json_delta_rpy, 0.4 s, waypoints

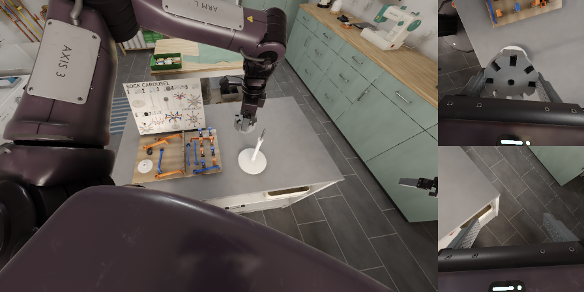R 431 -467 1223, 51 -23 -83, -12 -97 20, 110. L 511 72 1203, 0 1 -100, 99 17 0, 80. Base. Head 22 57. Camera 120 24 1611, 50 20 -84, 37 -93 0

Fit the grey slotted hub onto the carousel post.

{"right": {"position": {"x": -0.2, "y": 0.5, "z": 0.2}}, "left": {"position": {"x": 30.8, "y": -82.2, "z": -12.1}, "rotation": {"roll": -0.3, "pitch": -0.4, "yaw": -2.4}, "grip": 0.63}, "head": {"pan": 0.2, "tilt": 0.0}}
